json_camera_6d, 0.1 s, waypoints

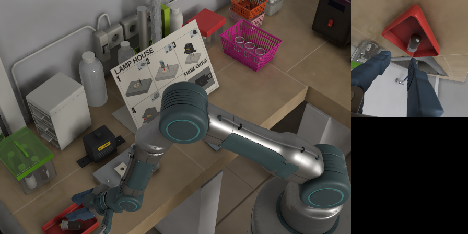R -317 302 1385, -77 35 52, -10 75 -66, 44. Camera 1328, 0 -66 -75
{"arm": {"position": [-0.317, 0.302, 1.385], "rotation": [0.624, 0.562, 0.543, -0.102, 0.747, -0.657], "gripper": 0.044}}

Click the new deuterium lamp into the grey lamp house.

{"arm": {"position": [-0.296, 0.275, 1.373], "rotation": [0.612, 0.561, 0.558, -0.080, 0.746, -0.661], "gripper": 0.044}}
